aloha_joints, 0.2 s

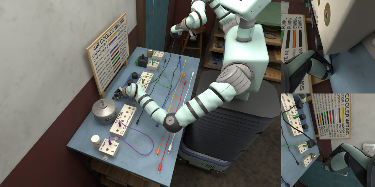R joints 138 47 -89 127 136 -132 132, 405 -96 1069, 6 -57 -82, 99 10 0, 1, tips 13 30 105, 13 49 106, 6 37 55. L joints 49 45 -39 84 37 -46 -8, 679 246 770, 58 40 -71, -58 82 -1, 0, tips 13 -32 103, 13 -51 105, 6 -37 53. Torso joints 179. Base. Camera 259 848 1581, 25 -63 -74, -93 -36 -2
[0.847, 0.780, -0.684, 1.460, 0.651, -0.811, -0.138, 0.00, 0.013, -0.032, 0.103, 0.013, -0.051, 0.105, 0.006, -0.037, 0.053, 2.402, 0.824, -1.554, 2.215, 2.370, -2.296, 2.304, 0.01, 0.013, 0.030, 0.105, 0.013, 0.049, 0.106, 0.006, 0.037, 0.055, 0.179, 0.000, 0.000, 0.000]

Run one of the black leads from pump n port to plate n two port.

[0.849, 0.803, -0.675, 1.508, 0.679, -0.858, -0.120, 0.00, 0.014, -0.039, 0.101, 0.015, -0.041, 0.101, 0.006, -0.037, 0.053, 2.405, 0.829, -1.554, 2.219, 2.373, -2.296, 2.304, 0.00, 0.014, 0.038, 0.102, 0.015, 0.041, 0.104, 0.006, 0.037, 0.055, 0.179, 0.000, 0.000, 0.000]
